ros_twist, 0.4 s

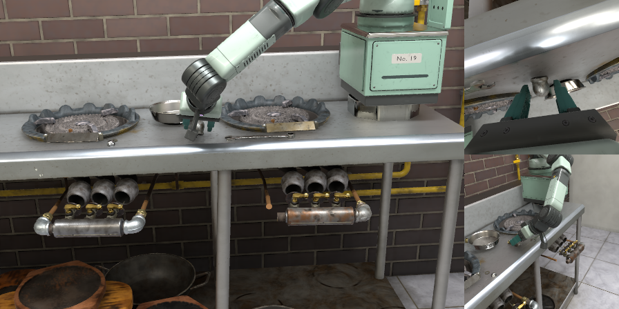R 525 155 897, 8 -77 -63, 99 -1 14, 48. Camera 513 1416 1256, -5 -94 -33, -100 6 -2

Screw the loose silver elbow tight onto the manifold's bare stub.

twist: {linear: {x: 0.002, y: -0.005, z: -0.010}, angular: {x: 0.00, y: 0.00, z: 0.00}}
gripper: {position: 0.048}
